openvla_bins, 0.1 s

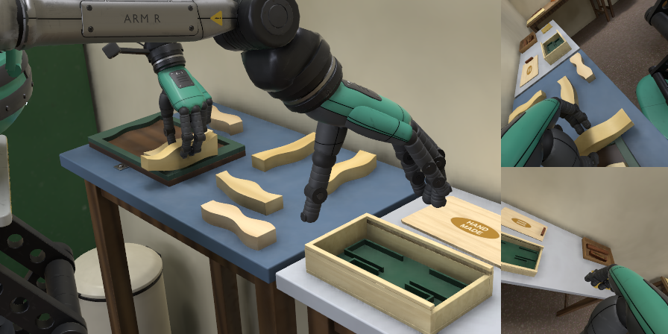R 113 30 804, 8 91 41, 96 -18 22, 96, tips 15 -12 123, 21 106 124, 4 106 125, -13 107 122, -28 104 102. L -127 -40 1504, -4 90 43, -61 -36 70, 35, tips 15 -22 124, 23 -72 125, 6 -71 125, -10 -40 66, -22 -39 60. Base. Camera 638, -8 -91 -41

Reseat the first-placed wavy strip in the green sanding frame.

128 128 128 128 128 128 255 128 128 128 128 128 128 128 128 128 128 128 128 128 128 128 128 129 129 128 128 128 75 128 127 128 128 129 128 128 129 128 128 128 128 128 128 128 128 128 128
